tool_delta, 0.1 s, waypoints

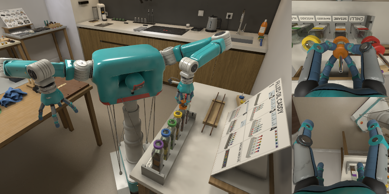R -393 487 584, 0 100 1, 95 0 32, 126, tips 0 -73 123, 72 0 123, 0 72 123, -72 0 123. L 199 557 762, 0 100 1, -27 -1 96, 26, tips 0 20 122, 20 0 122, 0 -19 122, -20 0 122. Base. Camera 1627, -1 57 82, 100 2 0

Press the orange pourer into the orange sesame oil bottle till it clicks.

R501500500500500500500t500500500i500500500m500500500r500500500 L500500496500500500486t500478487i467500478m500531479r532500479 B500500499
